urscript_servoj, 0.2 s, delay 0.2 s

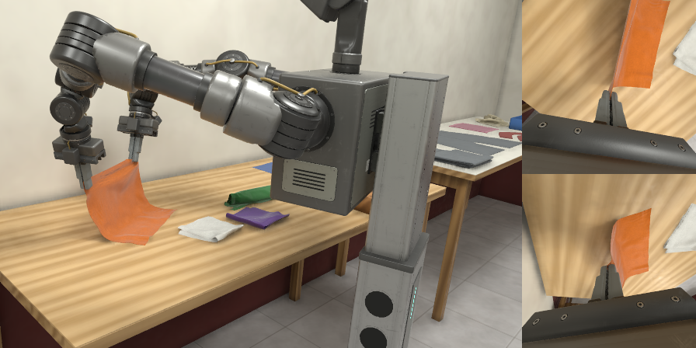R joints 100 -11 -135 29 -53 63 44, 682 -15 960, -9 33 -94, -97 -26 0, 2. L joints 112 29 -125 86 -53 25 75, 615 234 956, 6 -24 -97, -97 -26 0, 2. Torso joints 702. Base. Camera -280 1061 1346, 42 -86 -28, -89 -46 7
servoj([1.7488, -0.1951, -2.3643, 0.5052, -0.9278, 1.0921, 0.7757]) # right
rq_move(251) # right
servoj([1.9553, 0.5117, -2.1807, 1.4954, -0.9249, 0.4375, 1.3145]) # left
rq_move(251) # left
set_torso([0.702])
set_base([0.000, 0.000, 0.0000])

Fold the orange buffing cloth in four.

servoj([1.7207, -0.2252, -2.4454, 0.4378, -0.8497, 1.1584, 0.8289]) # right
rq_move(255) # right
servoj([1.9385, 0.4983, -2.1883, 1.4538, -0.9201, 0.4460, 1.2927]) # left
rq_move(255) # left
set_base([0.000, 0.000, 0.0002])
